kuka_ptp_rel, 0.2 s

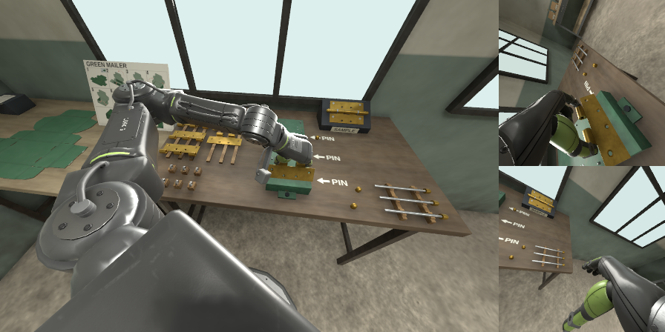R joints 117 75 -77 120 90 -94 45, 396 -314 1118, 0 0 -100, 100 0 0, 96, tips 15 -12 123, 21 106 124, 4 106 125, -13 107 122, -28 104 102. L joints 88 59 -88 133 56 -60 14, 435 146 928, 37 21 -90, -49 87 0, 52, tips 15 -2 125, 14 -93 126, 6 -45 63, -10 -42 56, -22 -42 51. Torso joints 357. Base. Head 37 50. Camera 83 46 1321, 51 39 -77, 60 -80 0

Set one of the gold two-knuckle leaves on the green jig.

L: PTP_REL {A1 -1.63, A2 0.13, A3 -0.71, A4 -0.69, A5 -1.99, A6 1.28, A7 -0.12}
L: GRIP(36.8)
